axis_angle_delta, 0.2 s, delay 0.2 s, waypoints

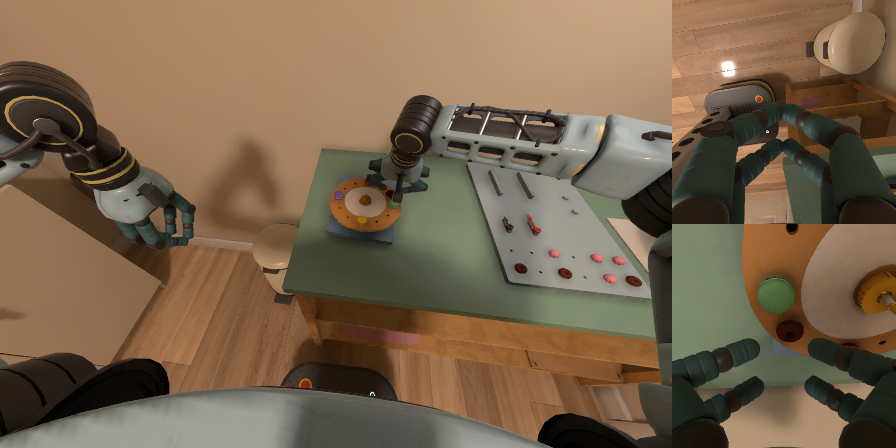R 565 -94 60, 39 -5 -92, 11 99 0, 34, tips 19 -25 109, 19 25 109, -19 25 109, -19 -25 109. L 323 317 126, 0 -1 -100, 98 -17 0, 0, tips 18 5 130, 19 -8 130, -19 -8 130, -19 6 130. Base. Camera 127 9 455, 60 6 -80, 11 -99 0

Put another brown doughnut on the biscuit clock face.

right position: -3.2 -5.0 1.8; rotation: 0.00 0.00 -1.00 10.5; gripper: 3.4; thumb: 0.0 0.0 0.0; index: 0.0 0.0 0.0; middle: 0.0 -0.1 0.0; ring: 0.0 0.0 0.0
left position: 0.0 -0.1 0.0; rotation: 0.92 -0.40 0.02 0.1; thumb: 0.0 -0.2 -0.1; index: 0.0 0.3 -0.1; middle: 0.0 0.4 -0.1; ring: 0.0 -0.4 -0.1
base: 0.0 0.0 -0.1
